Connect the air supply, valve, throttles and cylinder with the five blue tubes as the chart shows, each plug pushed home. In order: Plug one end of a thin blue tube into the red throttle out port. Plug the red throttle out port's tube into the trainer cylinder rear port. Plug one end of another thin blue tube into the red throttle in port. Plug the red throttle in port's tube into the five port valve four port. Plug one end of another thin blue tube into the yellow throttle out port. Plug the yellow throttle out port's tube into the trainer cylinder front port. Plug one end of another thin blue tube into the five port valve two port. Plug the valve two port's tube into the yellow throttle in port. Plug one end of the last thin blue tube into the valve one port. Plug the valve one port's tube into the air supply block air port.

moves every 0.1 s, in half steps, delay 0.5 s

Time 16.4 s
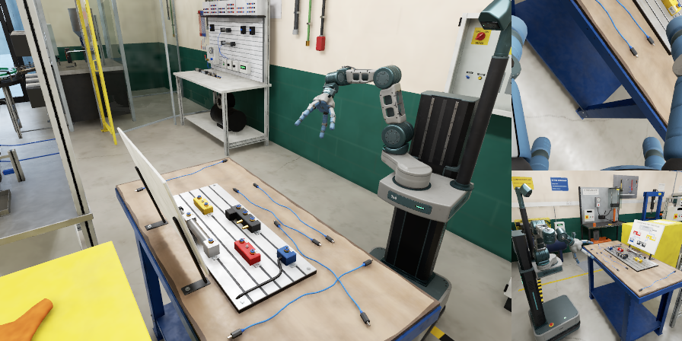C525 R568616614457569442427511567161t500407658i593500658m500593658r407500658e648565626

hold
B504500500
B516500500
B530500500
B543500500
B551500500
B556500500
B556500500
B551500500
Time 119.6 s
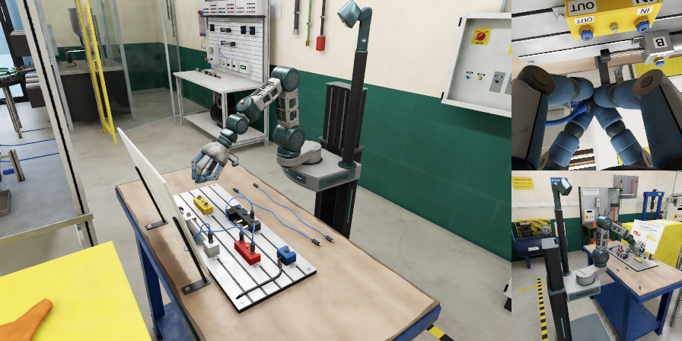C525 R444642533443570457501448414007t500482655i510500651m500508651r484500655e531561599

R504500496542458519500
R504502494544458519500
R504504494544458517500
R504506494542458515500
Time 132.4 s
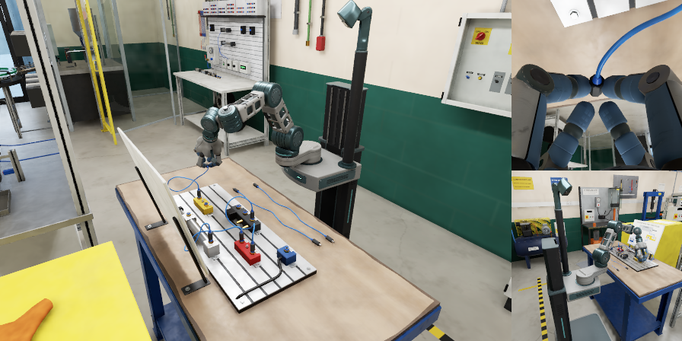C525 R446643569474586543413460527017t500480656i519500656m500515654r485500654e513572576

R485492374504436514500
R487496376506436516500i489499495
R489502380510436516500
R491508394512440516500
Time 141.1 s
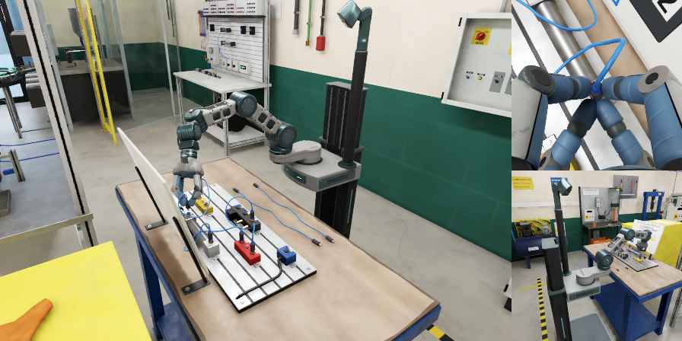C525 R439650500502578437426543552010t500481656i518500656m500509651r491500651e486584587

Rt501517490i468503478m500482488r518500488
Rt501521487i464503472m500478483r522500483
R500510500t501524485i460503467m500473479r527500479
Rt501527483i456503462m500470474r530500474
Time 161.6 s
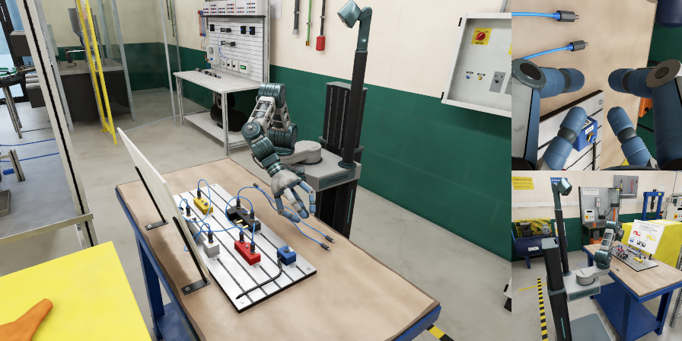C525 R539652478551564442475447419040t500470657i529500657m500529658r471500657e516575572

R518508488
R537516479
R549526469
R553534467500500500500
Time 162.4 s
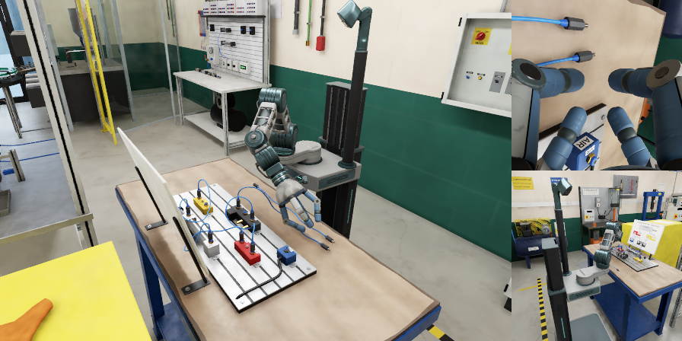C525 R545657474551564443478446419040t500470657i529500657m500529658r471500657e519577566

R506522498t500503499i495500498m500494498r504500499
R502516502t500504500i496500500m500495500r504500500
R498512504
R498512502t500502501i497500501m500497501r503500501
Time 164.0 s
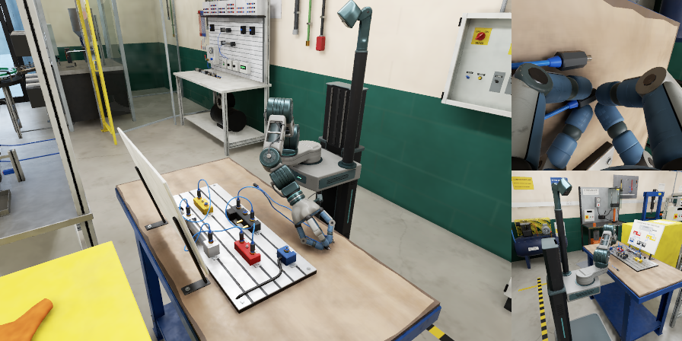C525 R556670468552564443478446419011t500480655i512500652m500510651r481500655e523583557

R492476498
R486452494498502498500t500503499i502500501m500502501r506500498
R480430489496502498500t500500499i506500503m500506503r502500500
R464416481496506500500
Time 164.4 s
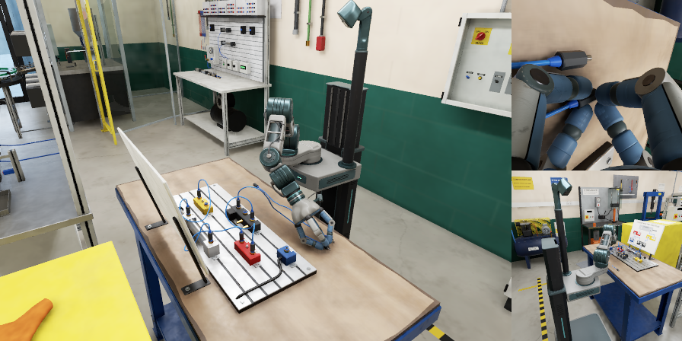C525 R556670468551564443478446419011t500480655i512500652m500510652r480500655e523583558

R441412468496514504500t500501499
R423426456498522504500t500503500i500500501m500501501
R407458446504530504500
R407492444508534504500
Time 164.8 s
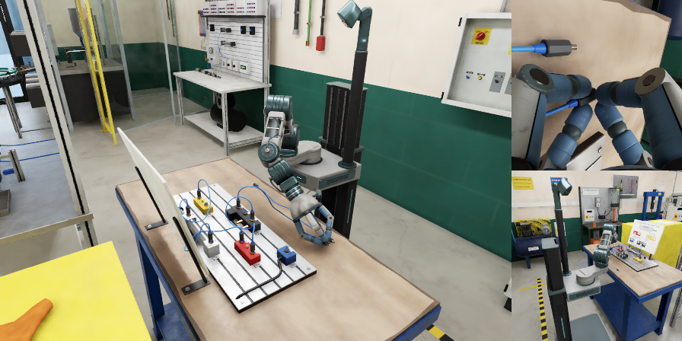C525 R552658466551563442476445420016t500479656i515500654m500513653r480500656e522580561

R419518450512532502500t500503499i498500499m500498499r505500498
R441530462512524502500t500504498i497500498m500496498r507500497
R461538477508514502500t500505497i496500497m500495497r509500496
R480532487504508502500t500506497i495500497m500495497r510500495
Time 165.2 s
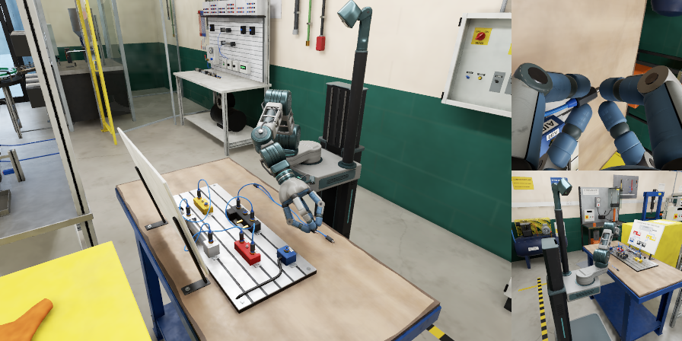C525 R537646458540564435466444424018t500479656i516500655m500516655r480500656e521578563

Rt500505498i498500499m500498499r508500497
Rt500502500i503500502m500503502r503500499
hold
hold
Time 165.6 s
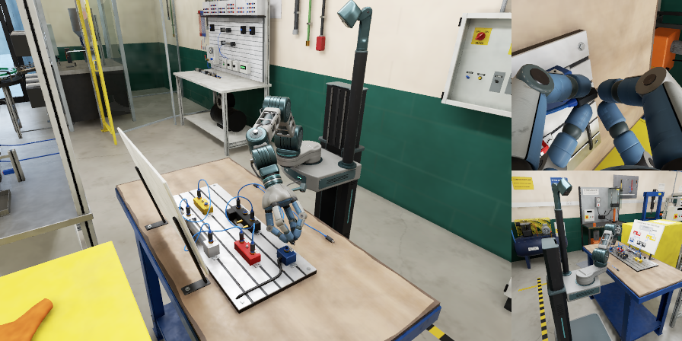C525 R523651449528570434454450427015t500479656i514500653m500513653r480500656e519583557

hold
R498504504t500502499i502500501m500502501r502499499
R498506506t500501499i503500501m500503501r501499499
R498506504498498498500r501499499
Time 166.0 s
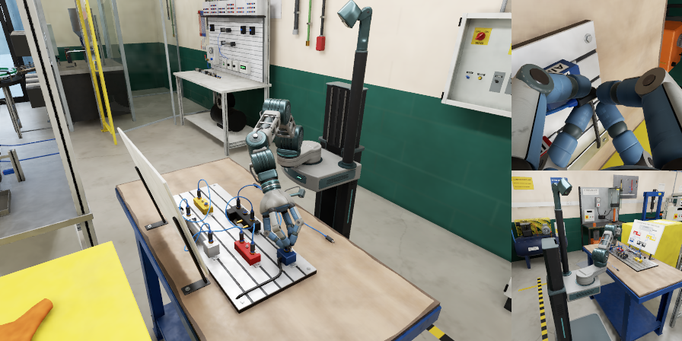C525 R522653449526571434453450427016t500479657i514500654m500513654r480500656e520584556

R500506502
R498508502496500498500t500502499r502499499
R498506502494500498500
R498510502492500496500t500501500r502499500
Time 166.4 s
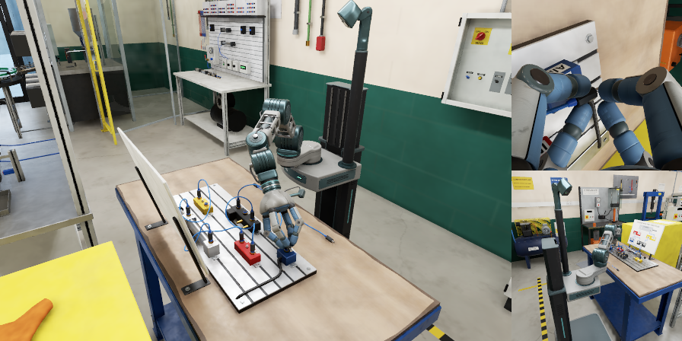C525 R522654449527570434453450427019t500478657i517500655m500516655r479500656e519584556

R500514502490500496500r502499500
R500514504490500496500r501499500
R500512502492500496500i501500501m500501501r501499500
R500510502496500498500r501499500
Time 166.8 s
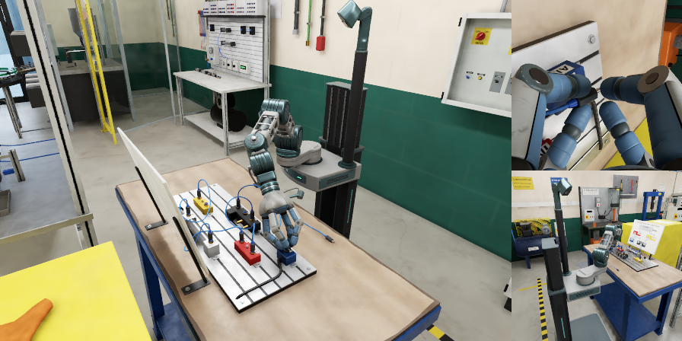C525 R522655450528568432453448429019t500479656i518500655m500517655r479500656e518584557

Rr501499500
Rr501499500
Rt500500501
hold
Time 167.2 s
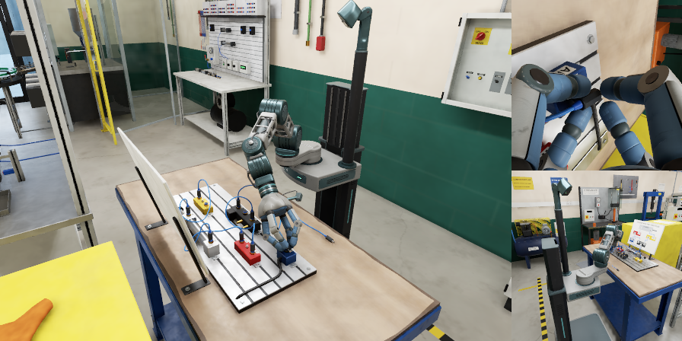C525 R522656450530562427451445433019t500479656i519500656m500517656r480500657e516585558

Rr502500499
hold
Rt500501499
hold
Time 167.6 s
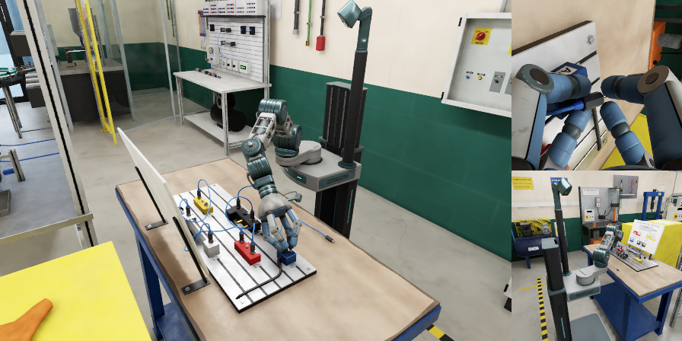C525 R522657450530562427451444433020t500479656i519500656m500518656r479500657e516585558

hold
hold
hold
R500484500500496512500t500505498i495500498m500495498r507500497
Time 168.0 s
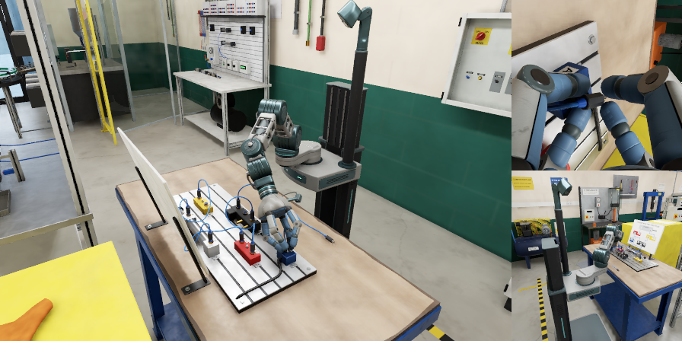C525 R522657450530562427451444433021t500478657i519500656m500518656r479500657e516585558

R498466502501490526500t500516492i478500488m500478488r524500487
R494444506501484540500t500527483i464500473m500464473r538500472
R488434512503482550500t500528481i464500470m500464469r538500469
R479428521506480558500t500529481i465500470m500465469r540500466
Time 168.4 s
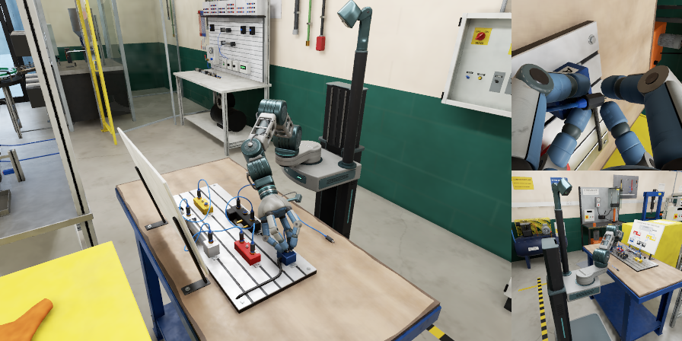C525 R522657450530562427451444433021t500478657i519500656m500518656r479500657e516585558

R467426535512482562500t500531478i462500465m500462464r543500461
R447426553518486563500
R432432570524490559500
R420448584529496551500
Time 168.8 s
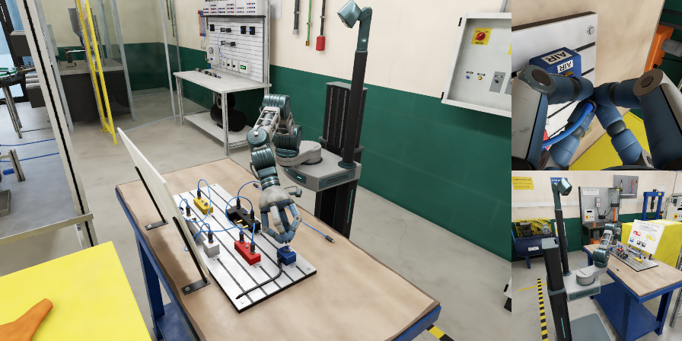C525 R520647451520569430475435428008t500483654i510500652m500509652r485500654e521578562

R412462592531500541500
R405476596531506531500
R403486595531510525500
R401496597531512521500
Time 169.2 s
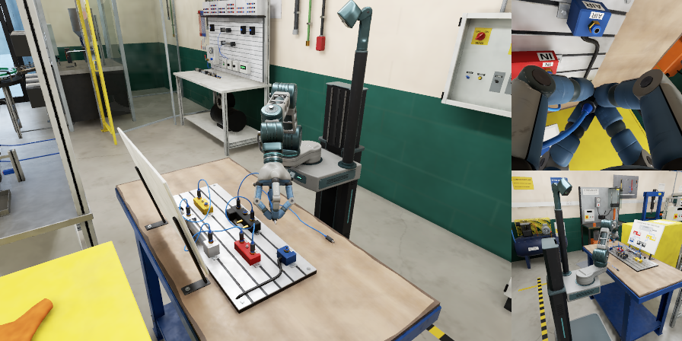C525 R506631465490581442515444419007t500483654i510500652m500509652r485500654e529570571

R401504595532512517500
R401514595534510515500
R402524593536508517500
R406540588544502519500
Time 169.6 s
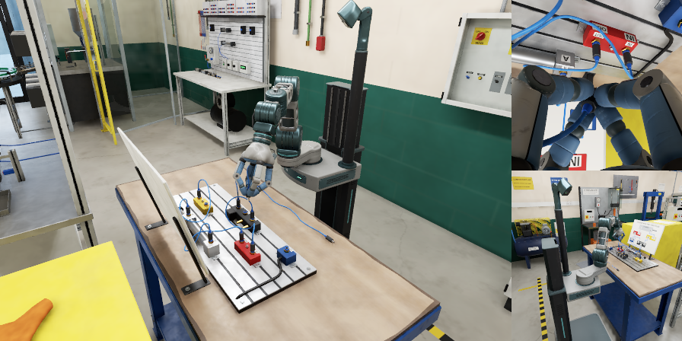C525 R488627483472587459522464409007t500483654i510500652m500509652r485500654e531566577

R414554576550494519500
R437566554554486517500
R457568533552480513500
R480560513544480509500
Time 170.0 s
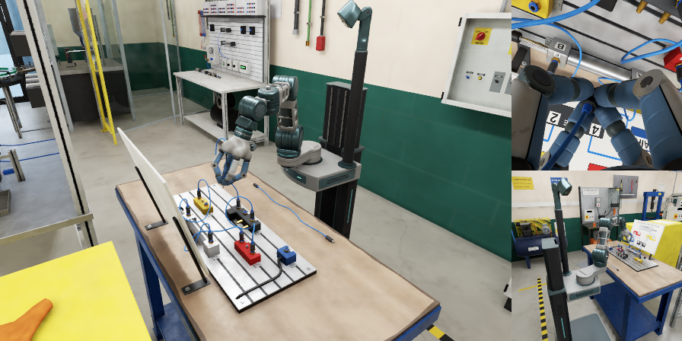C525 R467629503460590481519488403007t500483654i510500652m500509652r485500654e528567576

R490548504534484507500
R496528502518490506500
R500512500506496504500t500527482i467500472m500467471r538500468
Rt500522486i473500479m500473478r533500475
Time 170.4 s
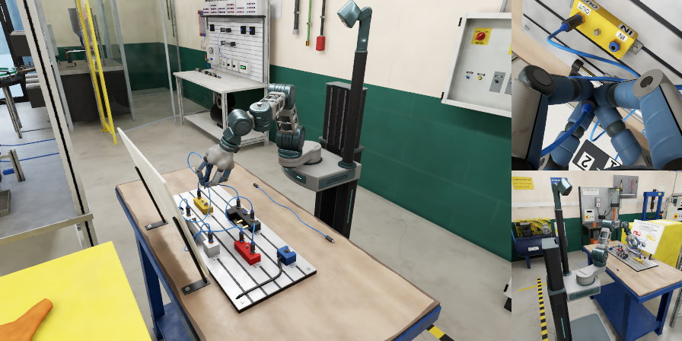C525 R453641516450586509528526407007t500483654i510500652m500509652r485500654e524575563

Rt500522487i474500480m500473480r532500477
hold
hold
hold
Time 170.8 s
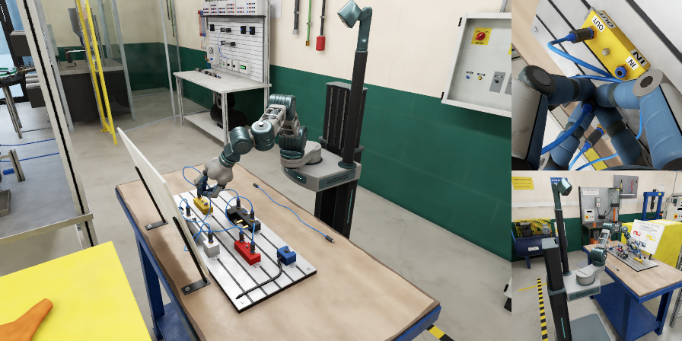C525 R452648517446582517534540415007t500483654i510500652m500509652r485500654e525580557

R498498498498500488500
R496496496495500476500
R494498496493500470500t500524486i471500478m500471477r534500474
R494496496493500470500
R498498496495500474500t500523485e475560463
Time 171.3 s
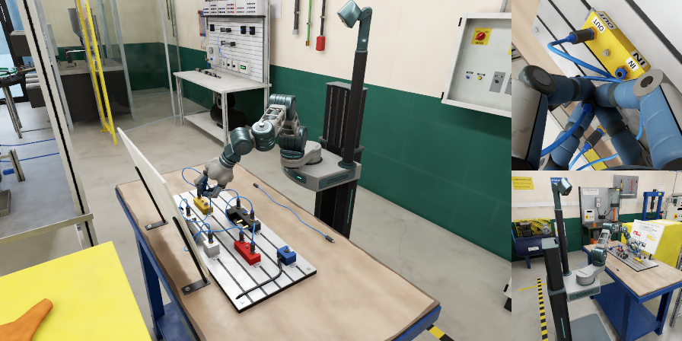C525 R452648517446582518534540415008t500483655i510500652m500509652r485500654e525580556

R500500498496500486500t500522486i473500479m500473479r532500476
Rt500525484i469500475m500469474r536500471e498520486
Rr536500472
Rt500522487i473500480m500473479r532500476
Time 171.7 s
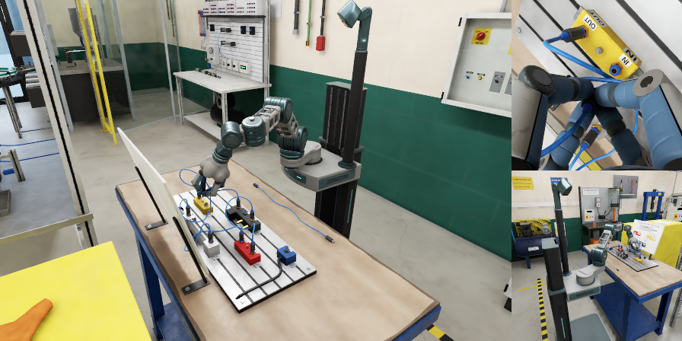C525 R452647516463592514541529414008t500483655i510500652m500509652r485500654e519584555

R502502498
hold
hold
R498510510498500492500e483458550
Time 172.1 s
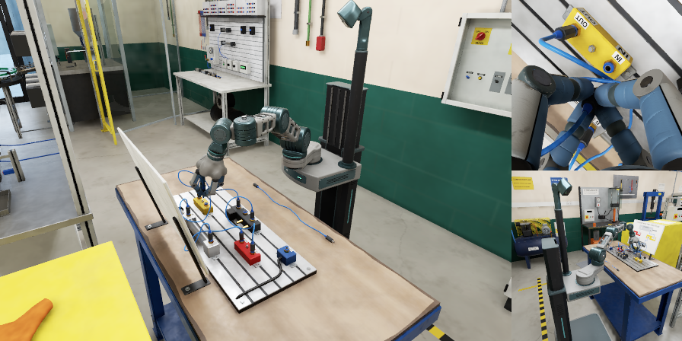C525 R452647515469594512542525413008t500483655i510500652m500509652r485500654e517590550

R503522522496500484500e468440581
R503524528496500486500t500525484i469500475m500469474r536500471
R504522508t500528481i465500470m500465469r540500466
R504518496t500529480i465500469m500464468r541500465
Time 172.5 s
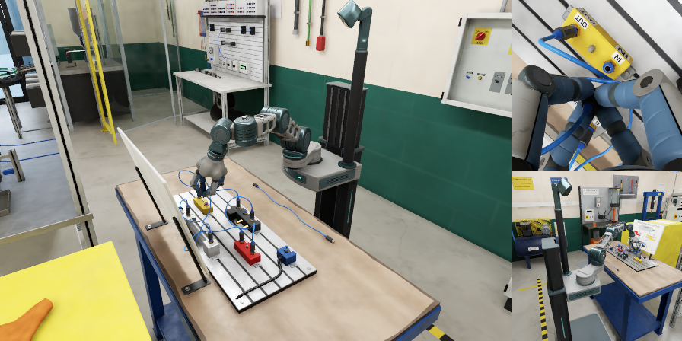C525 R452648515469594512542526413008t500483655i510500652m500509652r485500654e517590550

R500514500t500524484i470500476m500470475r535500472
R498510502t500522487i473500480m500473480r532500477
R500510500
R500512500m500473479r532500476
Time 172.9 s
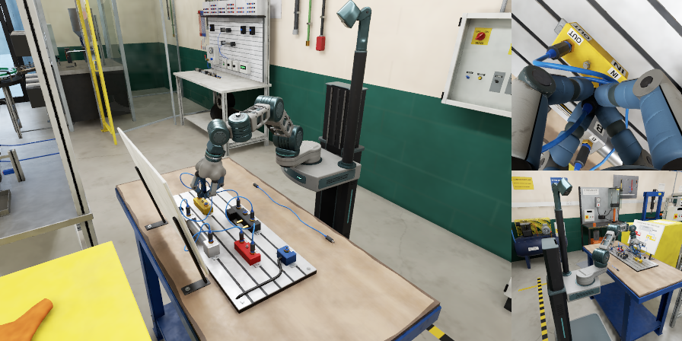C525 R453653518476596511544521413008t500483655i510500652m500509652r485500654e513582562

R500516500t500524485i471500477m500471476r534500473
R500516500500500498500t500527482i467500472m500467471r538500468
Rt500530479i464500467m500464466r542500463
Rt500531477i462500464m500462463r543500460
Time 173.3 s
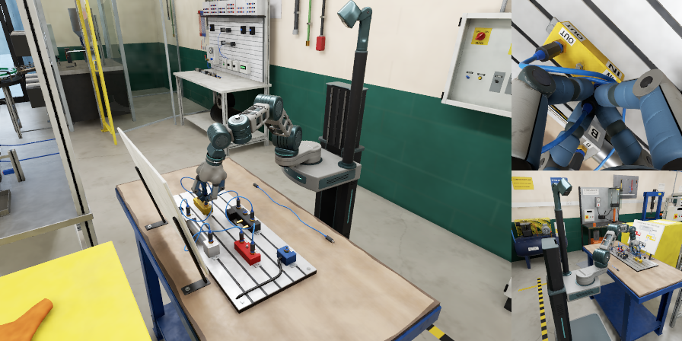C525 R453655518476596511545521413008t500483655i510500652m500509652r485500654e512582563

Rm500462464
hold
R500516500
R500524500
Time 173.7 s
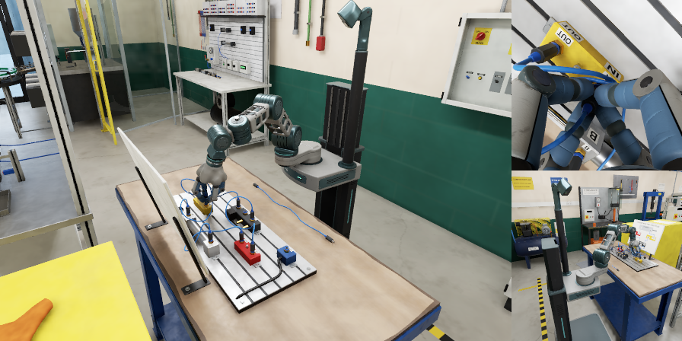C525 R453656518476597510544520413007t500483654i510500652m500509652r485500654e512581564

R502530500
R502536500
R502536500
hold
hold
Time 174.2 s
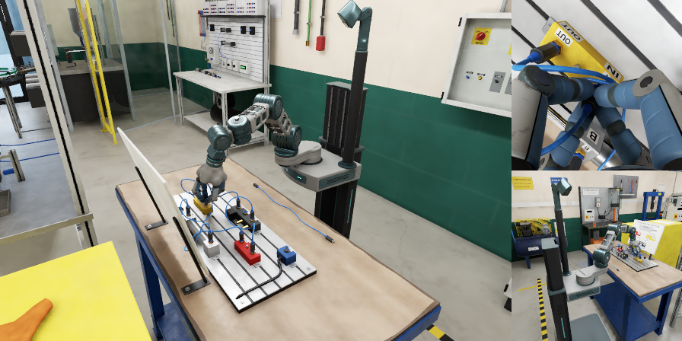C525 R453657518476597510544520413007t500483654i510500652m500509652r485500654e511581564

R502522500
R502516500t500530478i463500466m500463465r542500461
R502508500t500522486i473500479m500473478r533500475
R502502500t500504497i497500497m500498497r509500494
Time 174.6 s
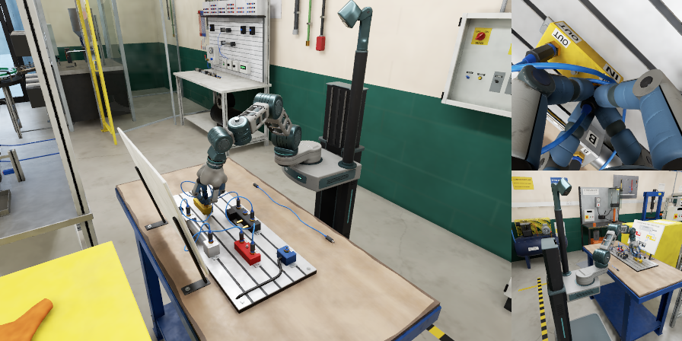C525 R453658518475596510544520412007t500483654i509500652m500509652r485500654e511581565

R502502500t500491503i516500505m500517505r489500503
Rt500489503i520500506m500521506r486500503
Rt500488504m500517506r484500504
Rt500494501i509500502m500509502r491500502
Rt500499501i503500501r497500501
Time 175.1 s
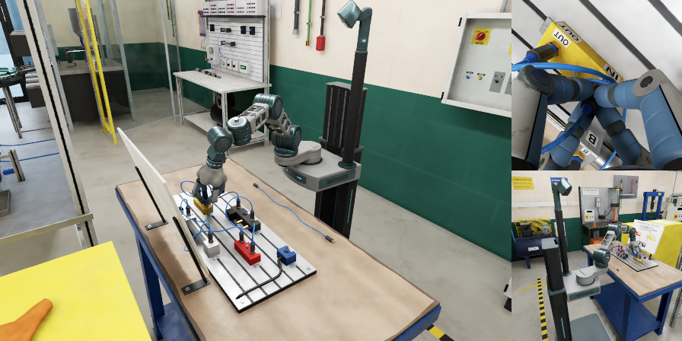C525 R453658518476597510544520413008t500482654i510500652m500509652r485500654e511581564

Rt500501500m500501500r501500500
hold
hold
hold
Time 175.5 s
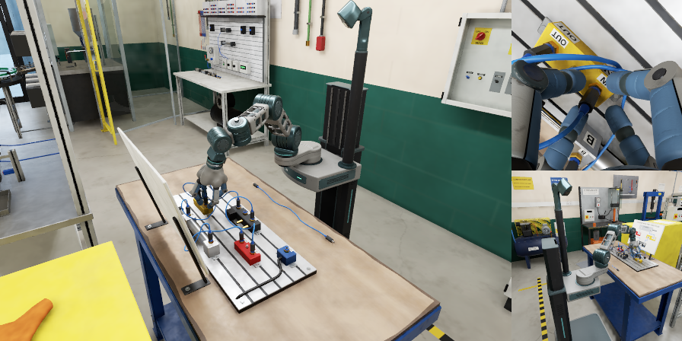C525 R453658518477597511545520413039t500470658i528500657m500528657r470500658e511582564

R498498500
hold
R500500502
hold
R500500500
Ri501500500m500501500r499500500
R504484498498500500500
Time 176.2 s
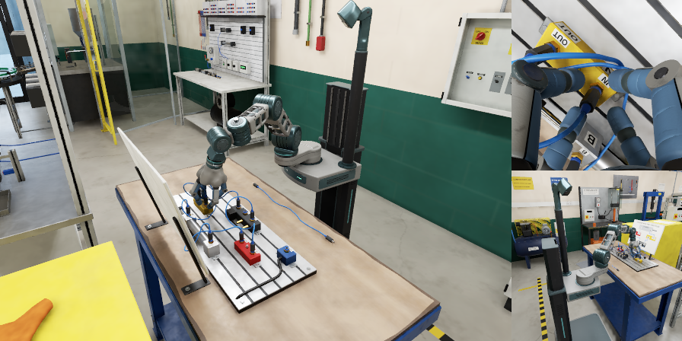C525 R453658518477597511545520413039t500471658i529500658m500529658r471500658e511582564

R510464498496500502500
R516442498490506506500
R518430498486514508500
R516428504482528512500
R516436506480542513500
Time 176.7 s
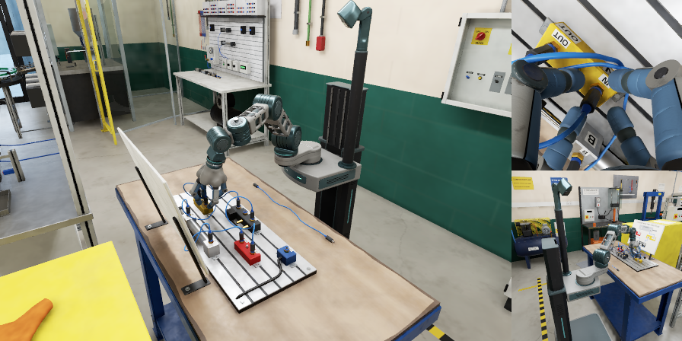C525 R453658518477597511545520413039t500471658i529500658m500529658r471500658e512581564

R514444510478552513500
R512450514476556511500
R513460520476558509500
R519466525478560507500
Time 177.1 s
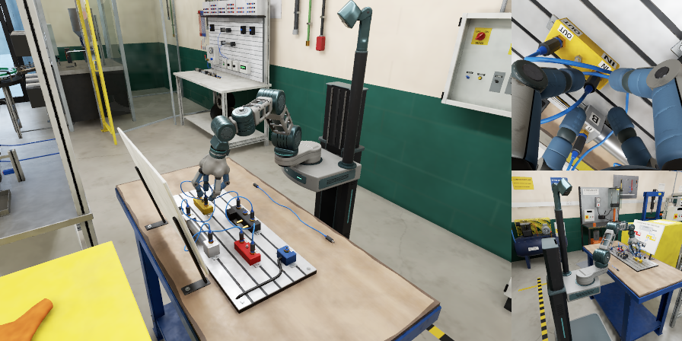C525 R456643518472596503534513407040t500471658i529500658m500530658r470500658e517574570

R525474531480562505500
R531480537480562501500
R537484545482562500500
R541488551484562500500
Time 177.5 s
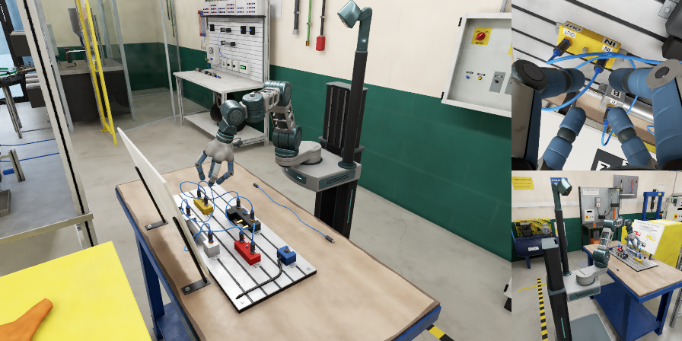C525 R459632521464593499493497400040t500471658i529500658m500530658r470500658e523569576

R549494553486564498500
R552498559488564496500
R558502564490564496500e515490534
R562508566492564496500e515490536
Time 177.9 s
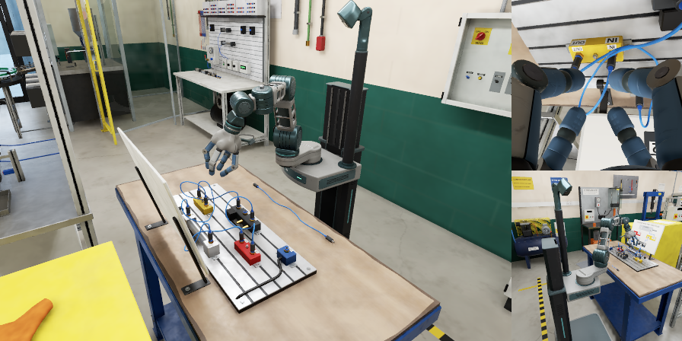C525 R464627528462592502455483412040t500471658i529500658m500530658r470500658e528565582

R564516568496566496500
R566526564500566498500
R570540560508562502500
R570556560516560508500
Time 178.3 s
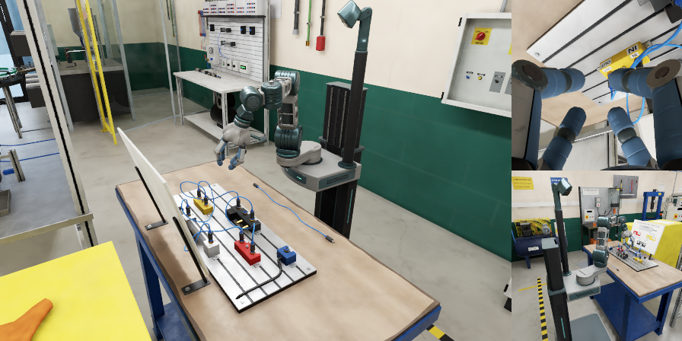C525 R475626540466593509420476445040t500471658i529500658m500530658r470500658e533562590

R567568550524548515500
R559576538530532519500
R543572525530518519500
R532560517524508517500
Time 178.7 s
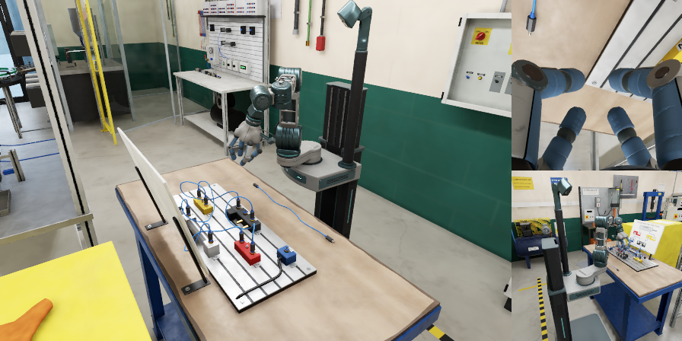C525 R489630554473594521404475489040t500471658i530500658m500530658r470500658e537561595

R518536510514502508500
hold
hold
hold
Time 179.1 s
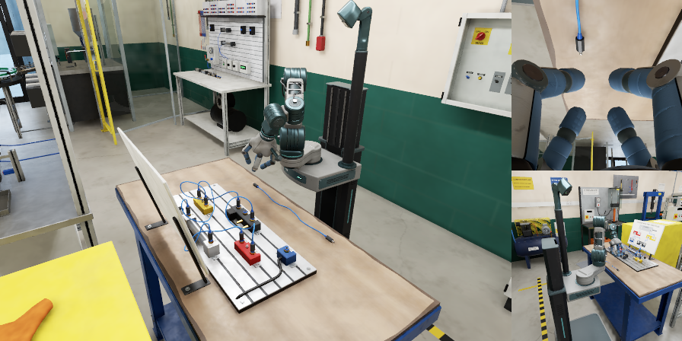C525 R502645565472585545408463512040t500471658i530500658m500530658r470500658e542562587

hold
hold
R492516514508500506500
R483532528516498510500
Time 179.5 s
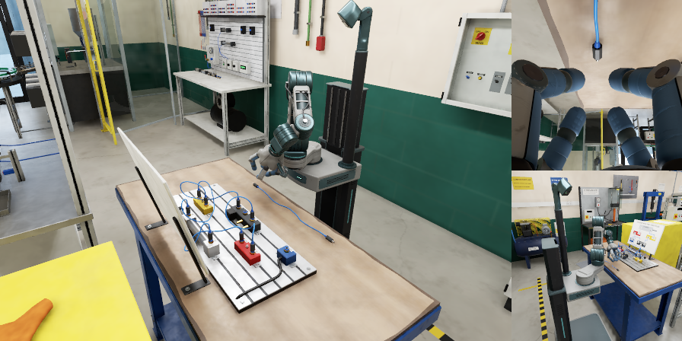C525 R505651567468579553411456511040t500471658i530500658m500530658r470500658e544562582

R479540531522498513500
R481542530522498513500
R487546524514498510500
R489546520508498506500
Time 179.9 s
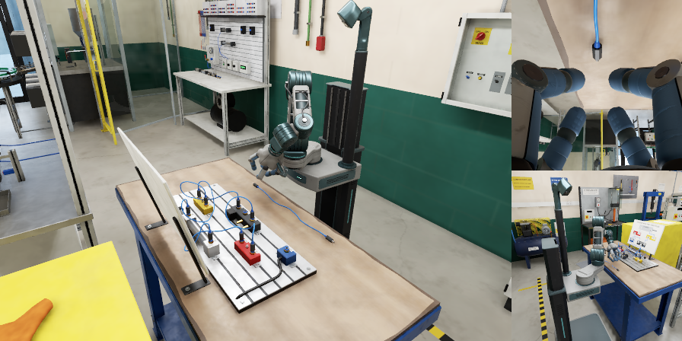C525 R505652568467577554411455510040t500471658i530500658m500530658r470500658e544563581

R492538514
R496532508t500502499i499500499m500499499r502500499
R500524502t500505498i494500498m500494498r507500498
R500518500t500504500i495500500m500495500r505500500
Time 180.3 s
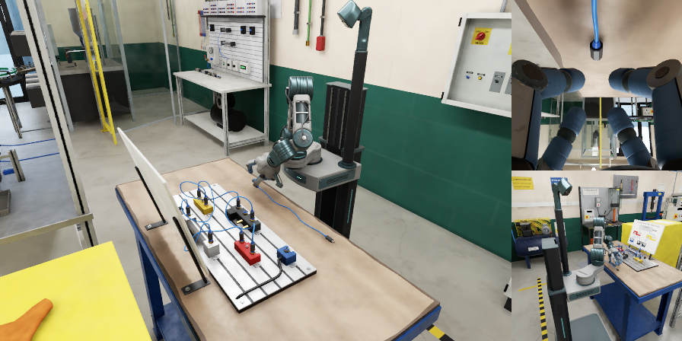C525 R501661574460565564416447502040t500471658i530500658m500530658r470500658e544567570

R500512498t500502499i496500499m500496499r503500499
R500510498t500505498i493500497m500492497r508500497
R500512498t500508497i487500495m500485494r515500494
R500512496r514500494
